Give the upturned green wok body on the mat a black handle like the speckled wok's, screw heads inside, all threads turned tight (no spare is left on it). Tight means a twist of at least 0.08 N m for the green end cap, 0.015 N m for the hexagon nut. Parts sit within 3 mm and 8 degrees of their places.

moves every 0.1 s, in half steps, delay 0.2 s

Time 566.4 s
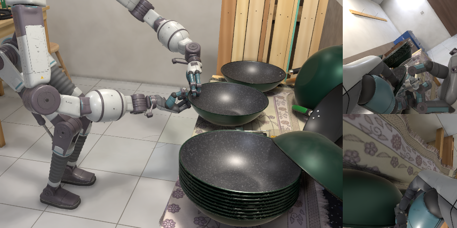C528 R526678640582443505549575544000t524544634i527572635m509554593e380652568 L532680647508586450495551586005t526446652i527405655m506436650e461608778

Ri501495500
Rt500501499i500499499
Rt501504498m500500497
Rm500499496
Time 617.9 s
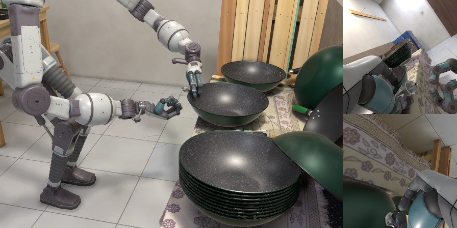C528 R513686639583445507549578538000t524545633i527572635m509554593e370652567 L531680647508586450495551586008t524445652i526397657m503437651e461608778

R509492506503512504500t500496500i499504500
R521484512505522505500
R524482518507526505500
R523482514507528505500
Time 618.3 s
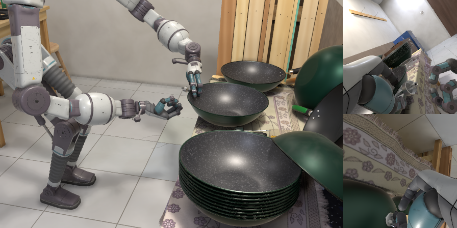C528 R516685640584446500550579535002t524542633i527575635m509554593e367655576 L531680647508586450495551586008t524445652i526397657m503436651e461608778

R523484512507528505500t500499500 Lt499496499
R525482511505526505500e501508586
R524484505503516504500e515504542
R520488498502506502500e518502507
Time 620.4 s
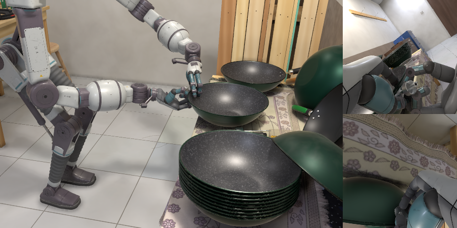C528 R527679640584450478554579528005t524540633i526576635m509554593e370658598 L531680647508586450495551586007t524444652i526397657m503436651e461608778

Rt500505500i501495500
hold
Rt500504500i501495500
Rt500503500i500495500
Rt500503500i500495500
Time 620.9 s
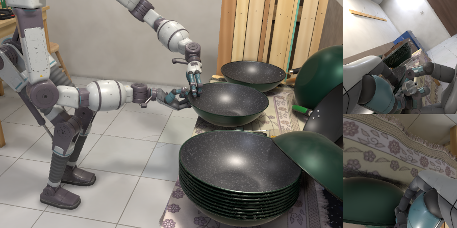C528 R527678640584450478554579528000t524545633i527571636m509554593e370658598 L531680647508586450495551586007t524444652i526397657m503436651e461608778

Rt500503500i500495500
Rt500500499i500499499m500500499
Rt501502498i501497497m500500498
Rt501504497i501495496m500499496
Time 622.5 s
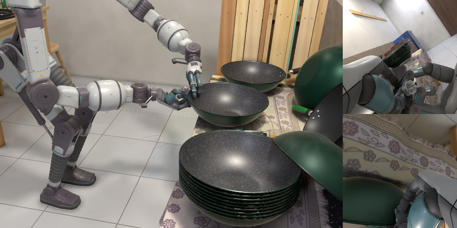C528 R527678640584450478554579528000t524546633i527568635m509554580e371658598 L531680647508586450495551586007t524444652i526397657m503436651e461608778

Rm500501499
hold
hold
hold
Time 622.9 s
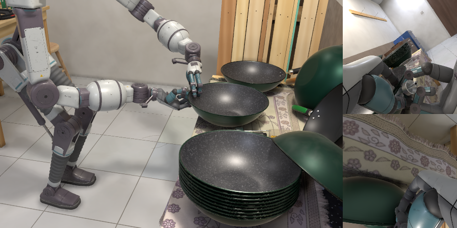C528 R528678640584450478554579528000t524546633i527568635m509556579e371658598 L531680647508586450495551586007t524444652i526397657m503436651e461608778

R500498502
hold
hold
hold
hold
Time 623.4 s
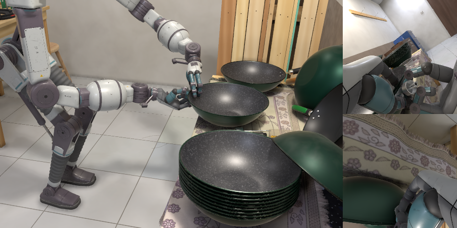C528 R528678640584450478554579528000t524546633i527568635m509556579e371658598 L531680647508586450495551586007t524444652i526397657m503436651e461608777

R502498500
hold
hold
hold
Li503497499
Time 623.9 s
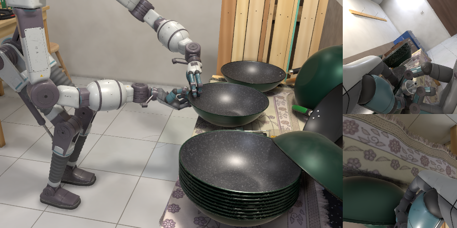C528 R528678640584450478554579528000t524546633i527568635m509556579e371658598 L532680647508586450495551586007t524444652i526397657m503436651e461608778

hold
hold
Li502499499
Li501501500
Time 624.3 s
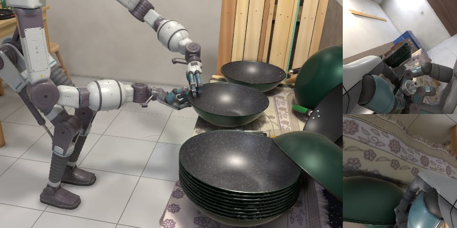C528 R528678640584450478554579528000t524546633i527568635m509556579e371658598 L532680647508586450495551586009t524444652i529394655m503436651e461608778

hold
Li500502500
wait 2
L500500500496492503500
L498500500493484505500i500501499
L498500500491482506500
L498500500491484506500
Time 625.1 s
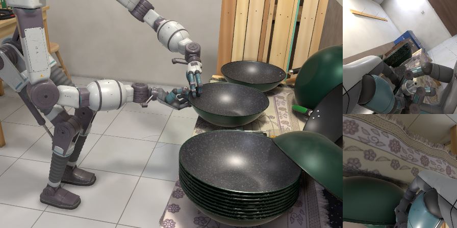C528 R528678640584450478554579528000t524546633i527568635m509556579e371658598 L532680647508585449491552585008t524444652i530396655m503436651e459609778

L498500500495488503500
L500500500
hold
hold
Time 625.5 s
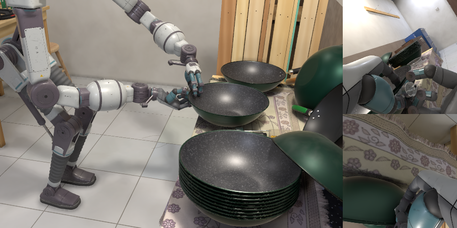C528 R528678640584450478554579528000t524546633i527568635m509556579e371658598 L531680647511583446481555581008t524445652i530397654m502435652e456612779

Li500505501
hold
Li500504500
hold
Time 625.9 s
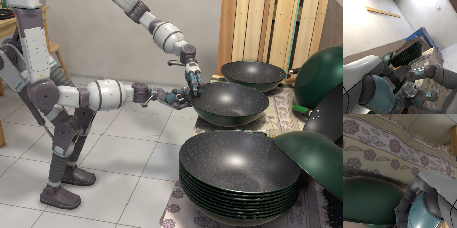C528 R528678640584450478554579528000t524546633i527568635m509556579e371658598 L532680647511583446481555581007t524445652i530400655m502435652e456612779

Lt498496499
Li501502500
hold
Li501503500
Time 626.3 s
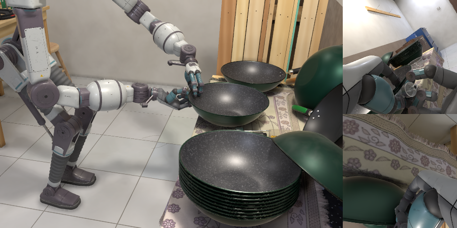C528 R528678640584450478554579528000t524546633i527568635m509556579e371658598 L531680647511583446481555581006t524445653i530402655m502435652e456612779

hold
hold
hold
Li499503500
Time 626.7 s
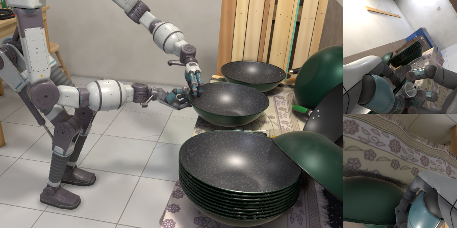C528 R528678640584450478554579528000t524546633i527568635m509556579e371658598 L532680647511583446481555581006t524445653i530402655m502435652e456612779

L500502498
Li498503500
hold
Li500501500
Li501499500
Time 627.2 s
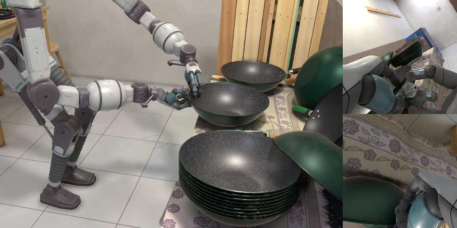C528 R528678640584450478554579528000t524546633i527568635m509556579e371658598 L531680647511583446481555581005t524445653i529403655m502435652e456612779

Li502498500
L498500498i502497500
L498500500502500500500i502498500
Rt502506497i501495499 L500500500
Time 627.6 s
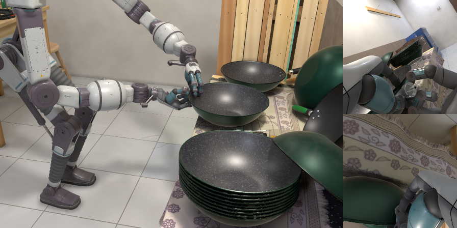C528 R528678640584450478554579528000t524546633i527568635m509556579e371658598 L531680647511583446481555581006t524445653i530401655m502435652e456612779

L500500500502500498500i500502500
Li499502500
L500500500500500500500i499503500
Li498504500
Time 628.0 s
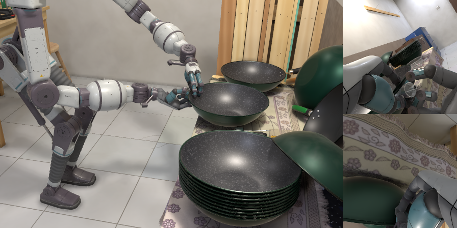C528 R528678640584450478554579528000t525546633i528568636m509556579e371658598 L531680647512584447482555582007t523444653i531400655m502435652e456611780

Li498505500
hold
L502500502495508505500
L503500504487516509500i501501500
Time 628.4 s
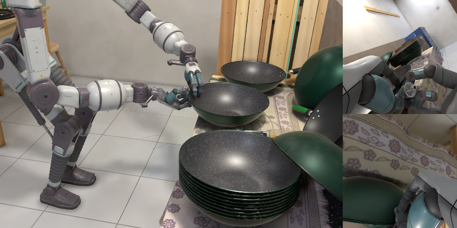C528 R528678640584450478554579528000t525546633i528568636m509556579e371658598 L531680647512584447482555582005t524444653i529402655m502435652e456611780

L503502504486508511500i502499500
L500502502489496508500i502498500e489514494
L498498500498488502500i503498500
L496500499507484495500
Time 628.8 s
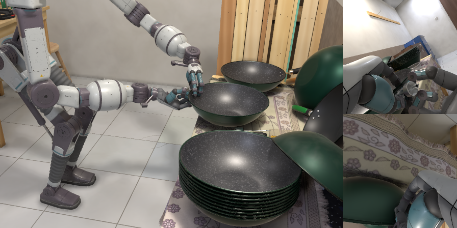C528 R528678640584450478554579528000t525546633i528568636m509556579e371658598 L532680647504579439481560577007t524445653i530401655m502435652e454615776

L495500495516484489500i500501500
L495500493522486485500
L495498495520490486500i498503499
L497498496516494489500m502505497
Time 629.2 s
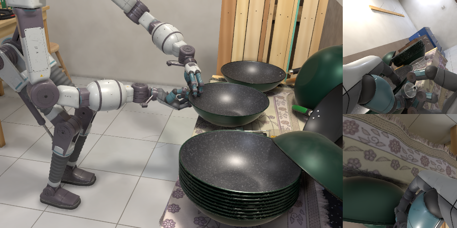C528 R528678640584450478554579528000t525546633i528568636m509556579e371658598 L531680647517585451477552582006t523444653i531401655m502434652e457609781

L500500498511504494500
L500500502504512499500
L503500504493516505500i500501501
L503500505486516511500i500502501e472550481
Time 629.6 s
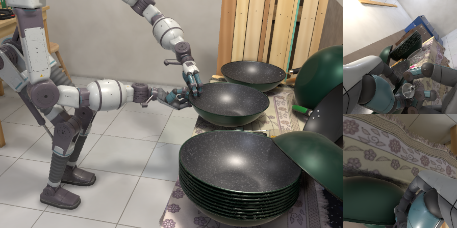C528 R528678640584450478554579528000t525546633i528568636m509556579e371658598 L531680647519587455482548586006t523444653i530402654m503434652e462602782

L503500505480514514500i500503501
R502498498 L503500505480512514500i501505500m501504498
L503500504482504514500i501503500
L500500502488496511500i501501499
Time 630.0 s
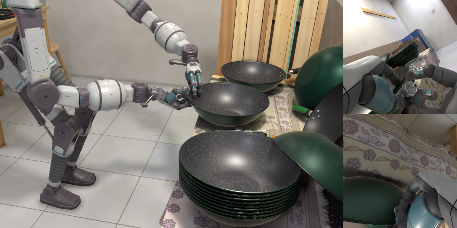C528 R528678640584450478554579528000t525546633i528568636m509556579e371658598 L531680647506582443486557581006t524444653i530401656m503435651e457613777

L498500500498488502500i501500499
L496500499509484494500i500499499
L495500497516484489500i499500499e512464528
L495500495519484484500i498502500
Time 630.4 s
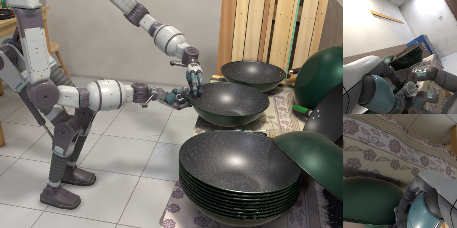C528 R528678640584450478554579528000t525546633i528568636m509556579e371658598 L531680647509582443478557579007t524444653i531400655m503434652e454614778

L495500495519488484500i498504500
L495498497518494488500i499504500
Rt500505497i501495496 L498498500513506493500i500504500
L500500502504514499500t502491497i502504500m501506497
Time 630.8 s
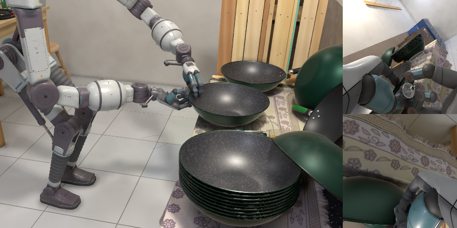C528 R528678640584450478554579528000t525546633i528568636m509556579e371658598 L531680647521587456479548585006t523444653i528402654m503434652e462602783

L503502504493516507500m501505498
L503500505484516511500m501504498
L503500505480514514500i502504500
L503500505480512514500i501504500
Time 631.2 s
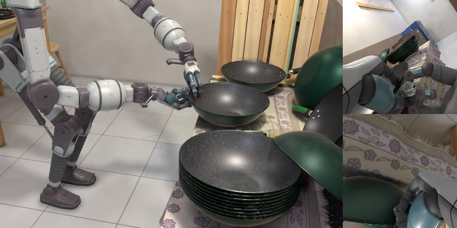C528 R528678640584450478554579528000t524546632i528568635m509556579e371658598 L532680647513586450485552584004t525442652i530402655m502435652e460608780

L501500504482504512500t499493497e486528482
L500502502487496509500m501503499
L498500498498488502500
L495500497507484495500m501503499
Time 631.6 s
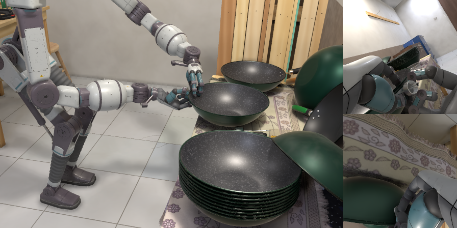C528 R528678640584450478554579528000t524546633i528568635m509556579e371658598 L532680647503579439483560578004t526442652i531401655m502435651e456614777

L495498495516484489500
L497500495522486485500i501503500m501503498
L497500495520490486500t498494498
L497500496516494489500t498495498i501503500
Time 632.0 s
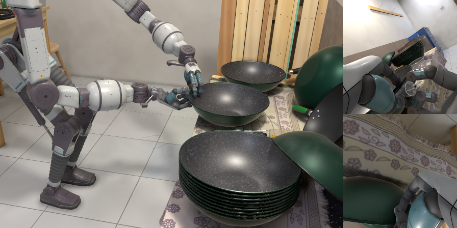C528 R528678640584450478554579528000t524546633i528568635m509556579e371658598 L531680647517585451478552582003t526441652i531402655m502433652e458608781

L500498498511504494500
L500498500504514499500
L502500502495516505500t498496499
L503500505486516511500m501503499
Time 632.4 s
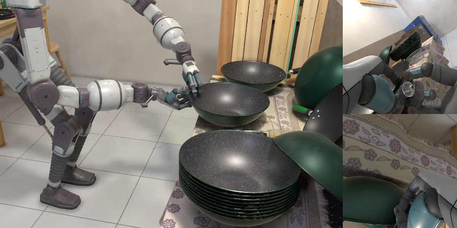C528 R528678640584450478554579528000t524546633i528568635m509556579e371658598 L531680647519588456483548586003t525441652i532402655m502433652e463601782

L505500507480514514500
L503502505478512515500i500505500m501502499
L503502504482504512500e484530483
L500502502488496511500t498495498
